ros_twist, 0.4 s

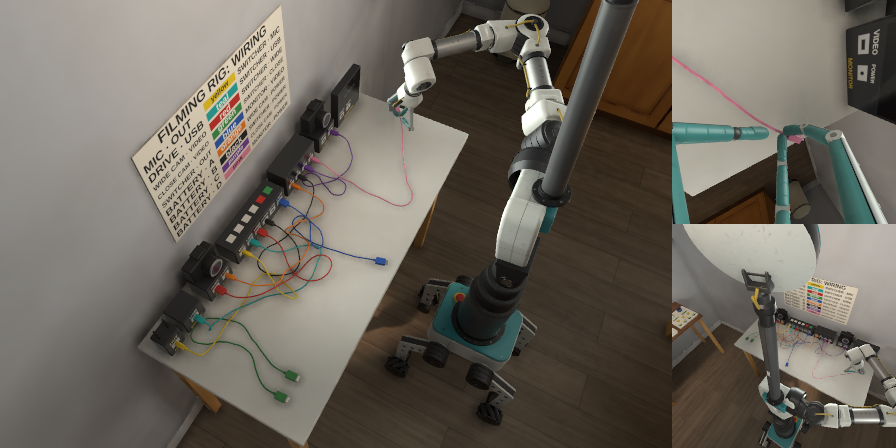R 536 -362 75, 24 -29 -93, 58 -72 38, 15, tips 0 -29 167, 6 1 199, -7 0 199. Base. Camera 146 858 1367, 25 -47 -85, -88 -47 0

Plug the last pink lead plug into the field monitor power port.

twist: {linear: {x: 0.167, y: 0.045, z: -0.023}, angular: {x: -0.01, y: 0.00, z: 1.45}}
gripper: {position: 0.029}
thumb: {thumb_x: 0.000, thumb_y: 0.000, thumb_z: 0.000}
index: {index_x: 0.000, index_y: 0.000, index_z: 0.000}
middle: {middle_x: 0.000, middle_y: 0.000, middle_z: 0.000}
cmd_vel: {linear: {x: 0.000, y: 0.000}, angular: {z: 0.000}}
